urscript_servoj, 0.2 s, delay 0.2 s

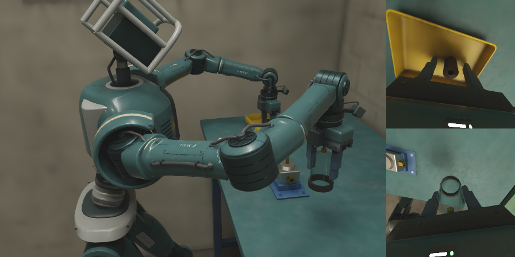R joints 110 46 -95 90 -76 99 -163, 491 -248 200, 1 -1 -100, 46 -89 1, 55. L joints 99 49 -114 67 -78 76 -154, 554 389 25, 1 -1 -100, 18 -98 1, 62. Torso joints 380. Base. Camera 127 -976 670, 8 91 -42, 99 -10 -5
servoj([1.9278, 0.8074, -1.6625, 1.5720, -1.3330, 1.7341, -2.8492]) # right
rq_move(128) # right
servoj([1.7233, 0.8548, -1.9901, 1.1769, -1.3532, 1.3242, -2.6871]) # left
rq_move(111) # left
set_torso([0.380])
set_base([0.000, 0.000, 0.0000])

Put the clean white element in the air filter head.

rq_move(150) # right
servoj([1.7843, 0.8634, -1.9696, 1.1867, -1.3484, 1.3992, -2.6843]) # left
